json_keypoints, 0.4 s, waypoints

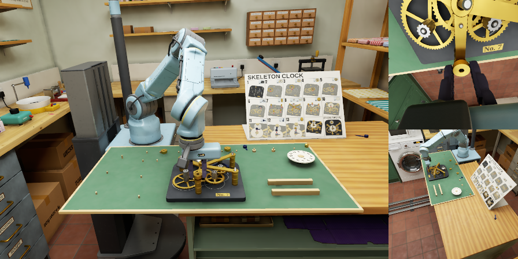R 318 -499 93, 0 1 -100, 100 3 0, 24. Base. Camera 364 -1122 482, -6 92 -38, 100 4 -5
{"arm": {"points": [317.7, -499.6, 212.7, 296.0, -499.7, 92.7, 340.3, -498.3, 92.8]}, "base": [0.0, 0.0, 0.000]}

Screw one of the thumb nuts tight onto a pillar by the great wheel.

{"arm": {"points": [316.2, -506.6, 211.3, 288.4, -517.6, 91.3, 343.0, -494.0, 91.2]}, "base": [0.1, 0.5, 0.000]}
